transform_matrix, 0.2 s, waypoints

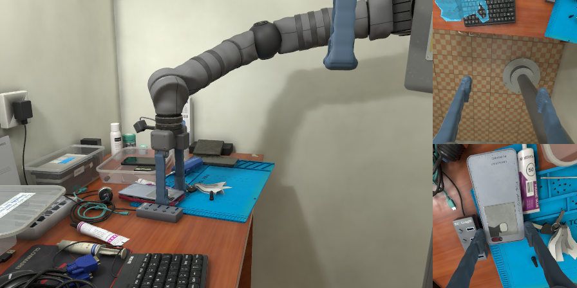R 639 -210 31, 0 0 -100, -50 -87 0, 74. L 415 142 353, 0 0 -100, -40 -92 0, 124. Camera 642 593 359, -14 -96 -25, -99 14 0
right matrix: 0.868 -0.496 0.000 0.639 -0.496 -0.868 0.004 -0.210 -0.002 -0.003 -1.000 0.031; gripper: 0.074
left matrix: 0.915 -0.403 0.000 0.415 -0.403 -0.915 -0.001 0.142 0.000 0.001 -1.000 0.353; gripper: 0.124

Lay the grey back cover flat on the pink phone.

right matrix: 0.859 -0.511 0.000 0.640 -0.511 -0.859 0.004 -0.209 -0.002 -0.003 -1.000 0.028; gripper: 0.089
left matrix: 0.915 -0.403 -0.001 0.415 -0.403 -0.915 -0.002 0.142 0.000 0.002 -1.000 0.353
